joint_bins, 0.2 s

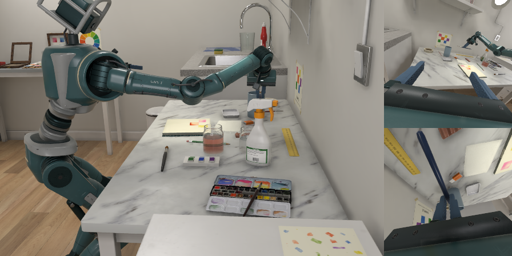R joints 73 38 -27 45 -111 92 129, 650 -393 155, 38 41 -83, -72 69 1, 9. L joints -1 46 28 108 -60 69 -54, 439 325 205, 55 -83 -7, -84 -55 1, 110. Torso joints 261. Base. Camera -439 -1480 507, 54 79 -31, 82 -57 -3

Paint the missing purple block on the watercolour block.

128 128 128 127 128 128 127 0 128 128 128 128 128 128 128 255 128 94 145 117
